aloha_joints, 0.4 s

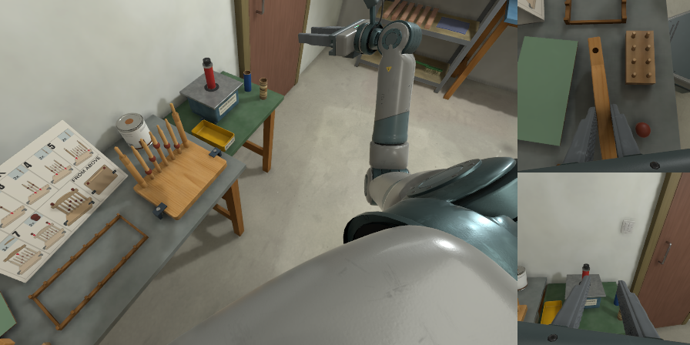R joints 18 32 34 112 -123 77 160, 651 -545 457, 94 16 -30, 17 -99 0, 44. L joints -19 50 26 86 -108 85 -78, 372 642 79, 19 -29 -94, -84 -55 0, 22. Torso joints 873. Base. Camera 114 -36 806, 48 -30 -83, -53 -85 0
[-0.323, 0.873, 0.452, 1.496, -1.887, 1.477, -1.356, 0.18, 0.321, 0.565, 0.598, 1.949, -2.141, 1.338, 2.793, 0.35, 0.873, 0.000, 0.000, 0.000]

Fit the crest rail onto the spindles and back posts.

[-0.358, 0.945, 0.566, 1.780, -1.807, 1.648, -1.111, 0.00, 0.321, 0.565, 0.597, 1.948, -2.141, 1.338, 2.793, 0.35, 0.873, 0.000, 0.000, 0.000]
